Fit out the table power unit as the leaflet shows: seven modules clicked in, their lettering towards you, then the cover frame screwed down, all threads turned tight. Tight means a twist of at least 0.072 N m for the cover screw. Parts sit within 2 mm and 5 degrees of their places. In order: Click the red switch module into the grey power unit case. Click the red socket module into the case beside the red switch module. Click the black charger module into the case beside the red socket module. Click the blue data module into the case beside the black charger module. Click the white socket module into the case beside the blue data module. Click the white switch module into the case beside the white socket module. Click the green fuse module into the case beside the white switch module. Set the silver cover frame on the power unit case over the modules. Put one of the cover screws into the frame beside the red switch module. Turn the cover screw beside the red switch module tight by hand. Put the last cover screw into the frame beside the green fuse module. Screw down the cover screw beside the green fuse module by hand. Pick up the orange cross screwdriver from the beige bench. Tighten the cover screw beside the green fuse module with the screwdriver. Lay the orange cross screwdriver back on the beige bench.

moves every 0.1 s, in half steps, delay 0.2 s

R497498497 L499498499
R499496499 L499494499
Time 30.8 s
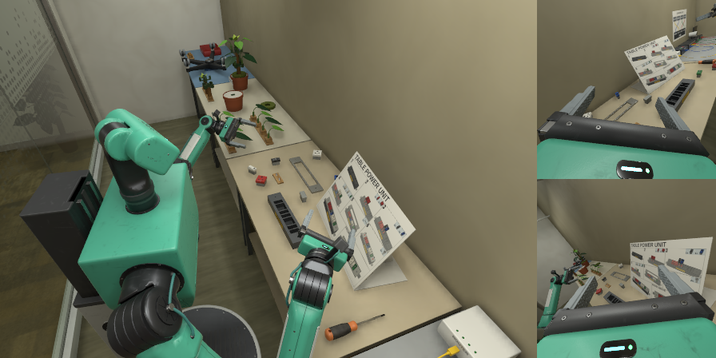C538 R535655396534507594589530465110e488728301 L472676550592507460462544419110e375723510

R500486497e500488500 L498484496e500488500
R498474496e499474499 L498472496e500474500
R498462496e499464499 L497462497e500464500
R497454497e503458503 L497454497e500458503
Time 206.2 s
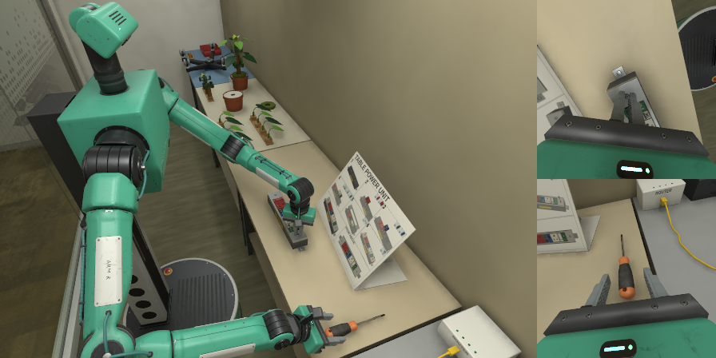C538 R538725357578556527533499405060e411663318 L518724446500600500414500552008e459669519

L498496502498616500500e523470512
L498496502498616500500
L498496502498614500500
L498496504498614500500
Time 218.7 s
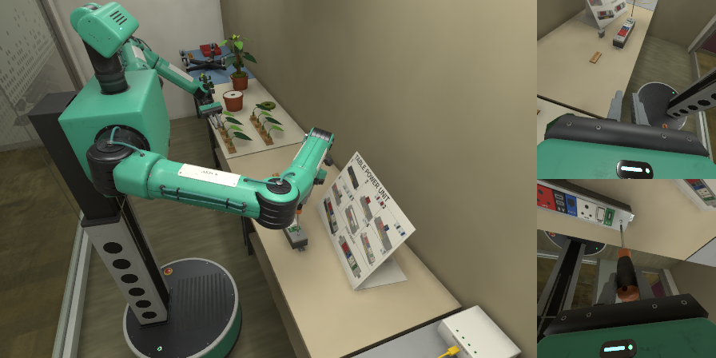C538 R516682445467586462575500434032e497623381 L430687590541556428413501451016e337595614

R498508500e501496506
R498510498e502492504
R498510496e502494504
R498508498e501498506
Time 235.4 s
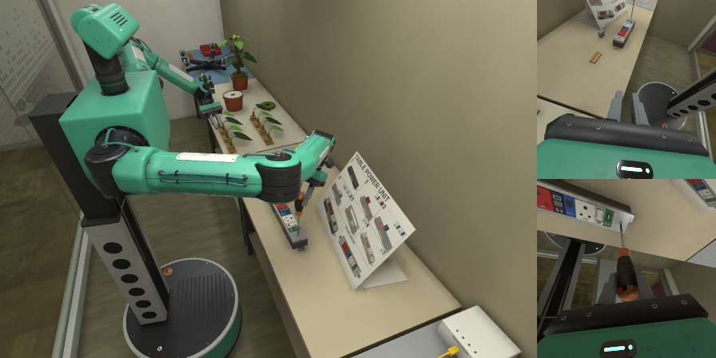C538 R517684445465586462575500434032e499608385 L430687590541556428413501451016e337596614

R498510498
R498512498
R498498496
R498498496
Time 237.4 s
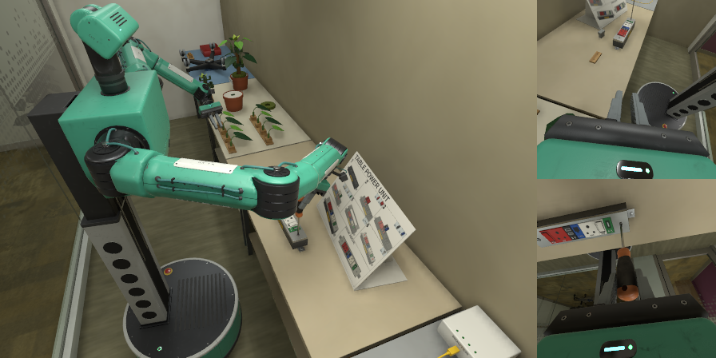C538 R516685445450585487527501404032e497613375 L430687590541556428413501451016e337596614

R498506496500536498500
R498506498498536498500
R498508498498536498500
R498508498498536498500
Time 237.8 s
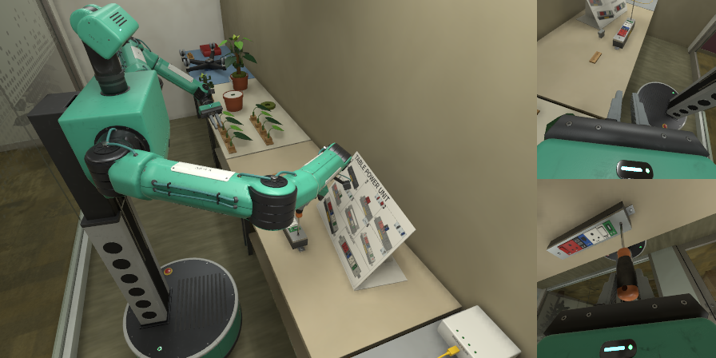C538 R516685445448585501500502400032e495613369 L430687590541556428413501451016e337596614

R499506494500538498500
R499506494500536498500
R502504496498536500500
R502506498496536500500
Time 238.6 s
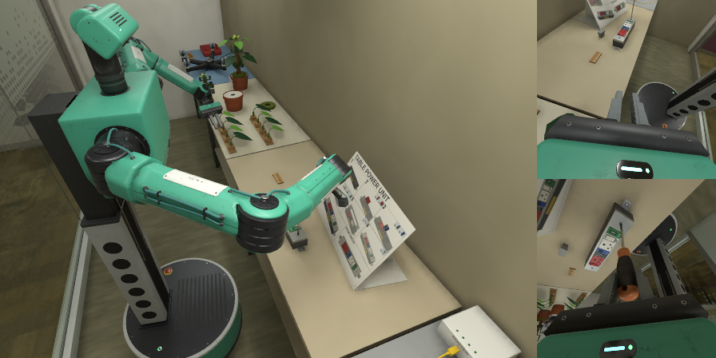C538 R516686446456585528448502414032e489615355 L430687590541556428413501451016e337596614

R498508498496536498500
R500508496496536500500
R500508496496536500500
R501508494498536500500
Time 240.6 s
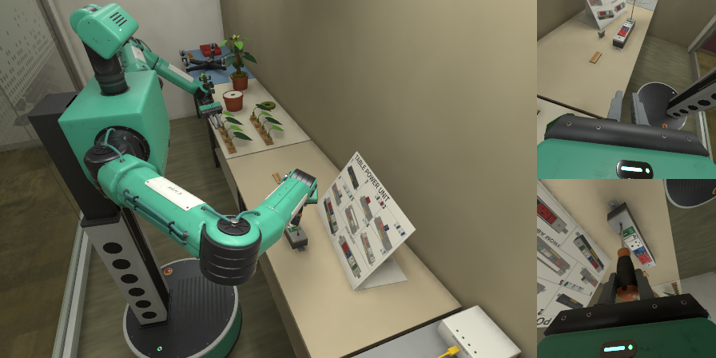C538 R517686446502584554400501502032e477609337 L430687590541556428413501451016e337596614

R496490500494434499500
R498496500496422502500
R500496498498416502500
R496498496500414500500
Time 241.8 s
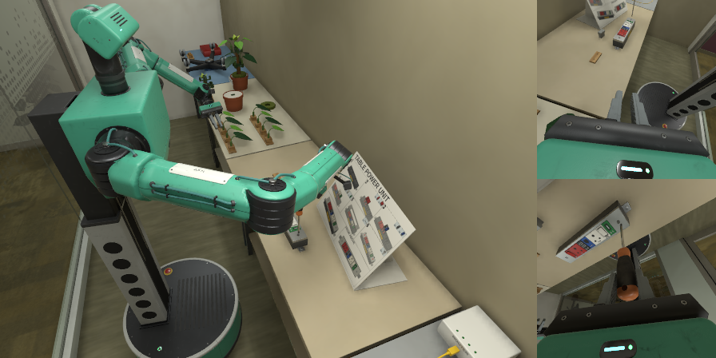C538 R516682445449586493510498401032e496612374 L430687590541556428413501451016e337596614

R498498496500424500500
R498498498500440500500e508482535
R498498498500458500500e505476529
R500498498500478500500
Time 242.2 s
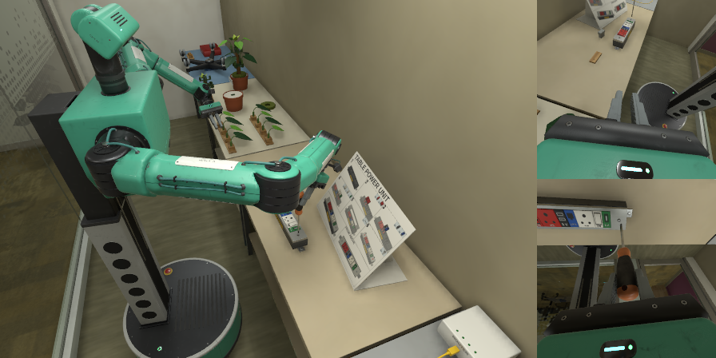C538 R516682445461585465565499424032e498609383 L430687590541556428413501451016e337596614

hold
hold
hold
R498502498502500500500
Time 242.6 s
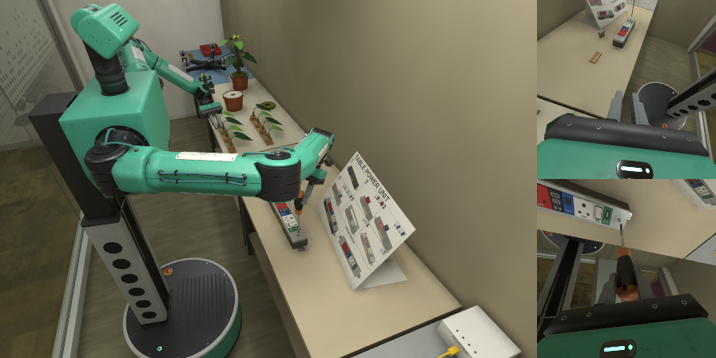C538 R517682445466585460575498434032e499607385 L430687590541556428413501451016e337596614

R496506498504500500500
R496508500
R498508500502500500500
R498508498
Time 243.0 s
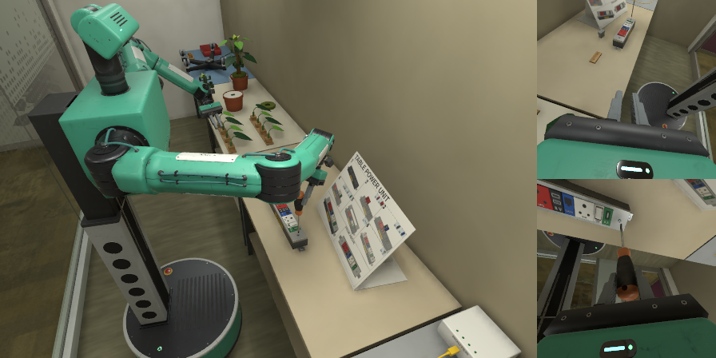C538 R516683445466586461575500434032e499608384 L430687590541556428413501451016e337596614

R498508498
R498508498
R498508498
R498498498
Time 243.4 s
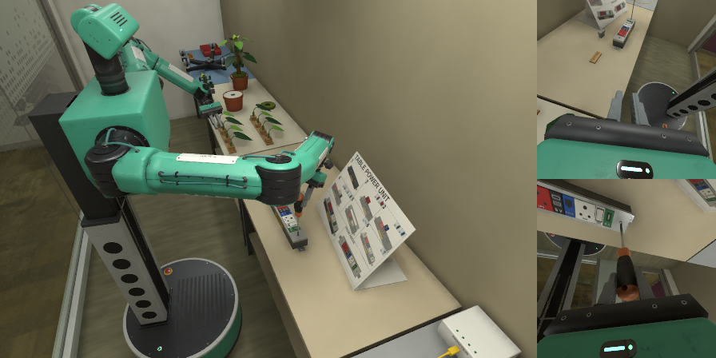C538 R516685445466586462575500434032e499609385 L430687590541556428413501451016e337596614

hold
hold
hold
hold
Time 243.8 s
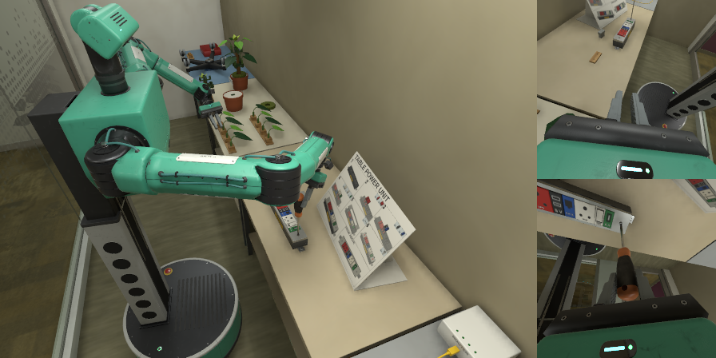C538 R516685445466586462575500434032e499609385 L430687590541556428413501451016e337596614

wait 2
R498500498500512500500
R498504498500528500500
R498506498500534500500
R498508498500536500500
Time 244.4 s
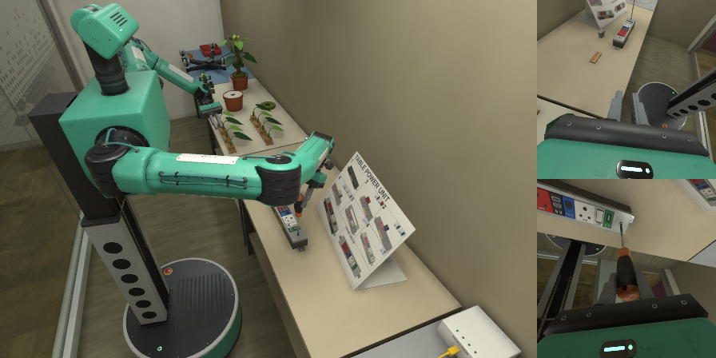C538 R516685445463586464570500429032e499610384 L430687590541556428413501451016e337596614

R498508498500536500500
R496506498500536498500
R496506496500536498500
R497506494502536498500
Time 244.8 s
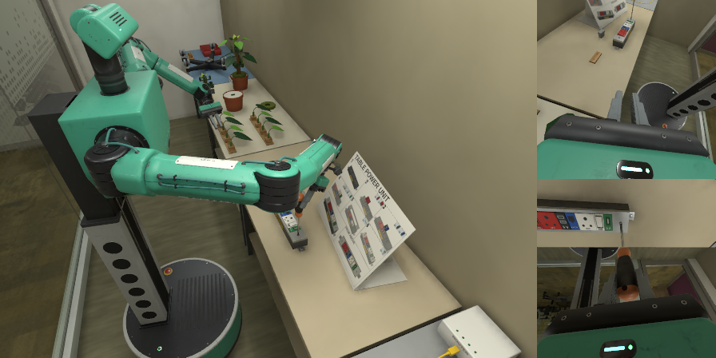C538 R516685445454585475549500413032e498612380 L430687590541556428413501451016e337596614

R496506496500536498500
R500506498498536500500
R500506498498536500500
R497506494500536498500
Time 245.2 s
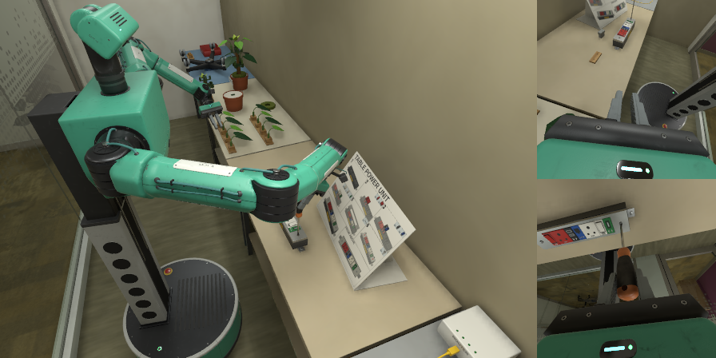C538 R516685445450586489523501403032e496613374 L430687590541556428413501451016e337596614

R497506494500536498500
R496506498498536498500
R500506500496536500500
R500506496498536500500
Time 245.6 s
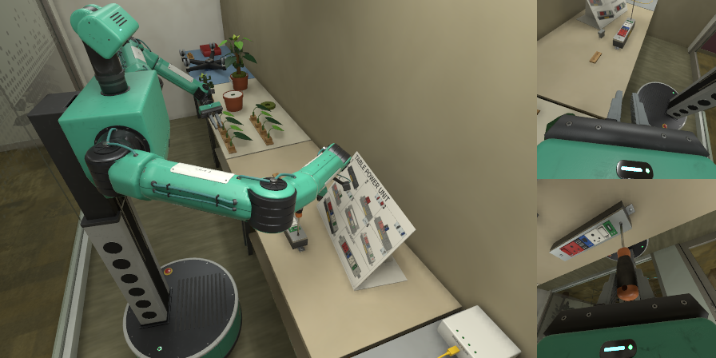C538 R516685445448585503496502400032e494614368 L430687590541556428413501451016e337596614

R496506496498536498500
R498506496498536498500
R501506494498534500500
R501506494498536500500
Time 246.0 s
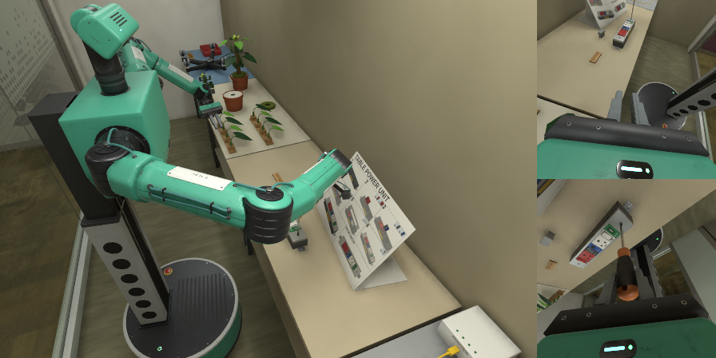C538 R516685446451585517470501405032e491615361 L430687590541556428413501451016e337596614

R496506498496536498500
R496508498496536498500
R500508496496536500500
R501508492498536500500
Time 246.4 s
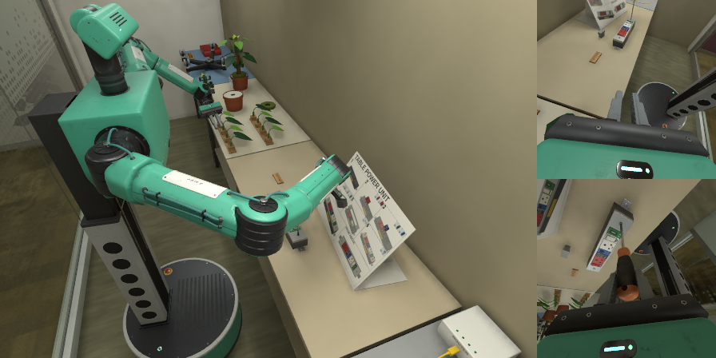C538 R516686446457585529445501416032e488615354 L430687590541556428413501451016e337596614

R501508492498536500500
R498508496496536500500
R498508498494536499500
R499508494496536500500
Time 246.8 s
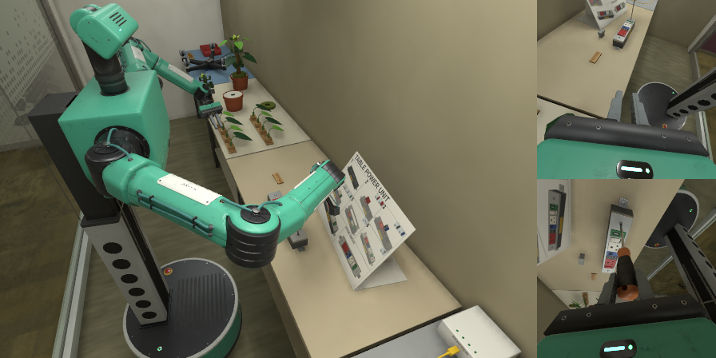C538 R516686446466585541425502434032e485615348 L430687590541556428413501451016e337596614

R499508494496530500500
R499508494496520500500
R499508494496514500500
R500498498500498500500
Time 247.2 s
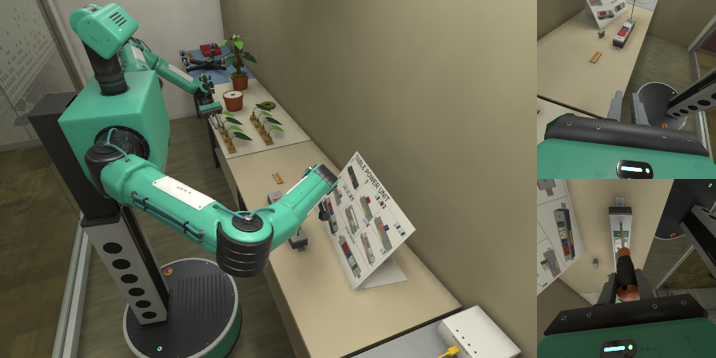C538 R516686446476585547412502452032e482614344 L430687590541556428413501451016e337596614

hold
hold
hold
hold
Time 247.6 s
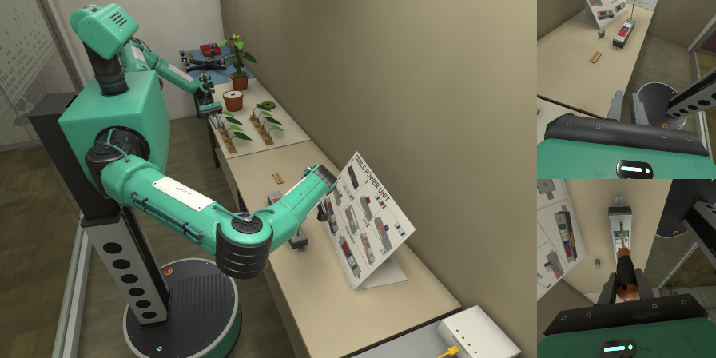C538 R517686446475585547412501452032e482614344 L430687590541556428413501451016e337596614

R494478501500496498500
R491460509500488498500
R483462530500464500500
R470472555498440500500
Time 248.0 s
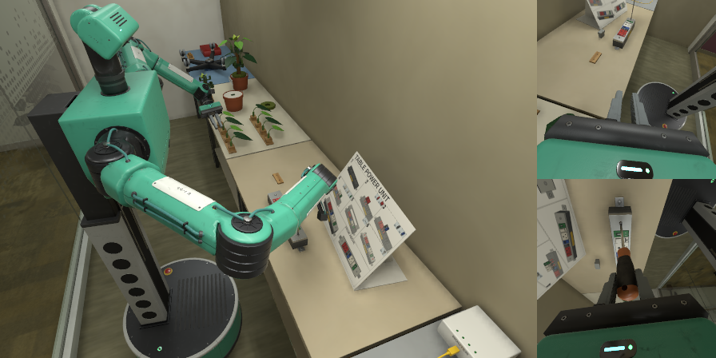C538 R516683447475585547413502450032e482613344 L430687590541556428413501451016e337596614

R467486569498426500500
R464492573498420500500
R465496569500418500500
R465496567500418498500
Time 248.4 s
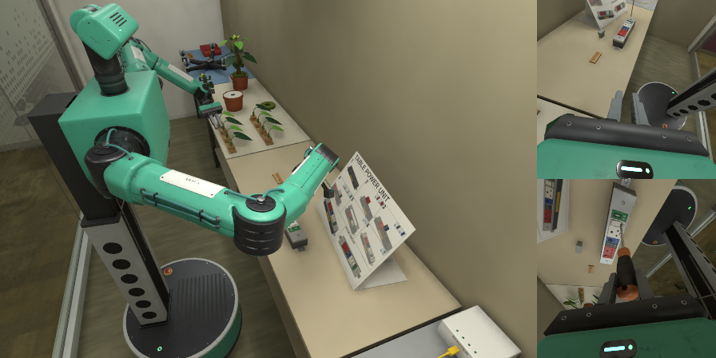C538 R510678459457585529445501417032e493613365 L430687590541556428413501451016e337596614

R467498567500418498500
R469496569498418498500
R470496571498418498500e508490640
R475498570500418498500e498488639
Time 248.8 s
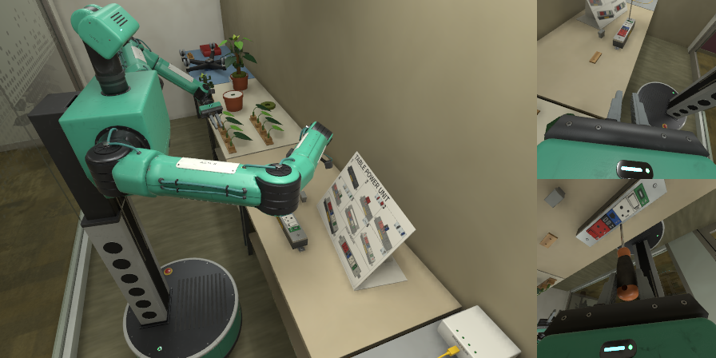C538 R504677475448585498505501400032e500613394 L430687590541556428413501451016e337596614

R475498568500418498500
R475496568500418498500e478480630
R477498566500422498500e471470626
R481502562500430498500e467480609
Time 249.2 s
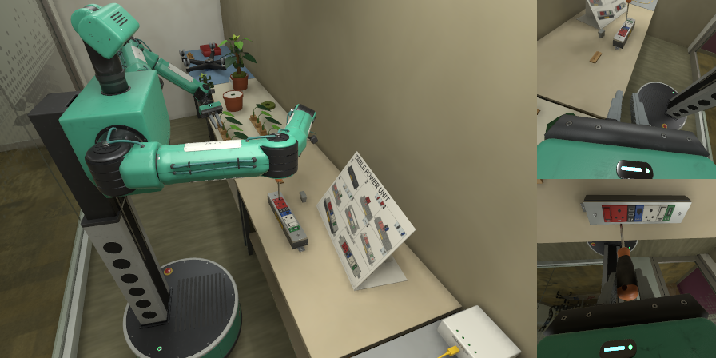C538 R498677491460586467563500423032e498610423 L430687590541556428413501451016e337596614

R489512543502448500500e474500576
R494520523502468500500e483512546
R495514508502484498500e491510525
R496504500e497506514
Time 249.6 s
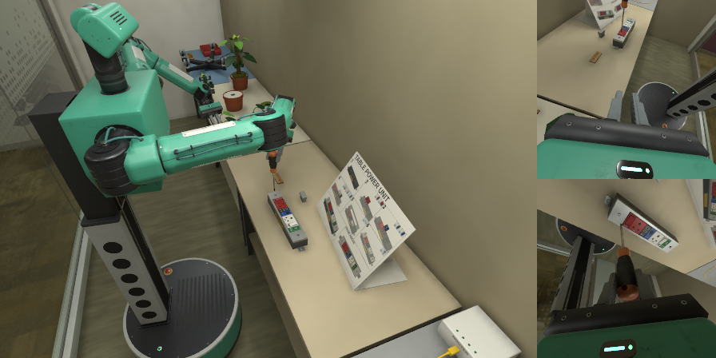C538 R495679503479585453591500459032e492608440 L430687590541556428413501451016e337596614

R498498500500500500500e497500508
hold
hold
hold
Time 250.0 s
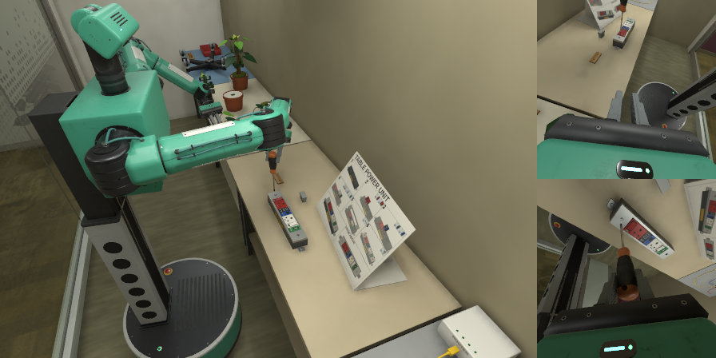C538 R495680504481586452593499463032e492608441 L430687590541556428413501451016e337596614

R500500496
R502502496
R508506497500500502500
R506508497
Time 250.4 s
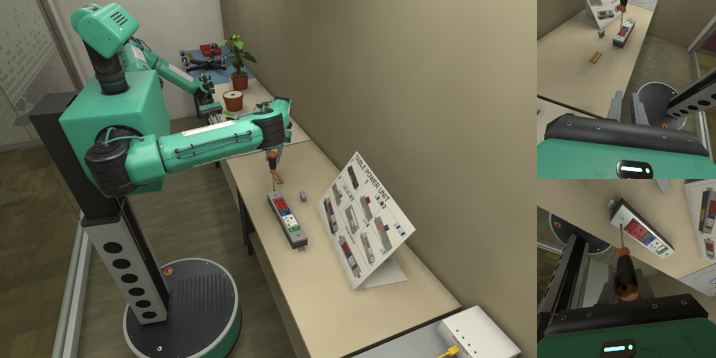C538 R495681504481586452593499463032e492609441 L430687590541556428413501451016e337596614

R500508496
R496508498
R496510498
R498510498
